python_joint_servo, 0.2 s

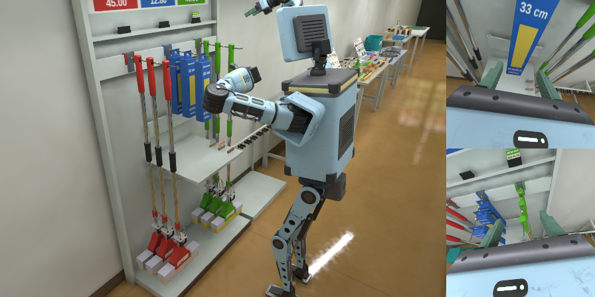R joints 143 29 -71 76 77 -95 -138, 486 -191 803, 87 5 -50, 5 -100 -1, 76. L joints 114 38 -85 131 47 -90 -91, 463 109 467, 88 -8 -47, -8 -100 3, 70. Torso joints 517. Base. Camera -458 1434 961, 50 -73 -46, -82 -57 0
right.servo_j([2.489, 0.512, -1.247, 1.324, 1.337, -1.663, -2.402])
right.gripper.move(0.076)
left.servo_j([1.985, 0.662, -1.484, 2.286, 0.828, -1.574, -1.591])
left.gripper.move(0.070)
torso.move(0.517)
base.move(0.000, 0.000, 0.000)

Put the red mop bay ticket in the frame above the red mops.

left.servo_j([1.882, 0.634, -1.572, 2.313, 0.647, -1.571, -1.506])
